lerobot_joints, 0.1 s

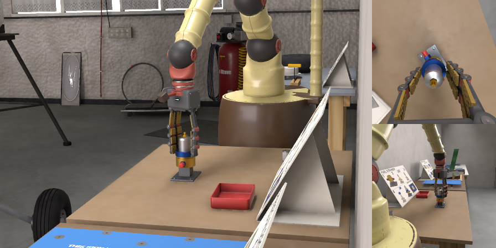R joints -8 37 12 86 0 45 -164, 684 96 89, 0 0 -100, -14 -99 0, 62. Torso joints 267. Camera 2122 1166 527, -79 -58 -20, -59 81 -3
{"j1.pos": -8.2, "j2.pos": 37.0, "j3.pos": 12.1, "j4.pos": 85.7, "j5.pos": 0.2, "j6.pos": 44.9, "j7.pos": -163.7, "grip.pos": 47, "t1.pos": 267.0}

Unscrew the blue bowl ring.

{"j1.pos": -8.3, "j2.pos": 37.0, "j3.pos": 12.1, "j4.pos": 85.7, "j5.pos": 0.1, "j6.pos": 44.8, "j7.pos": -163.2, "grip.pos": 52, "t1.pos": 267.0}
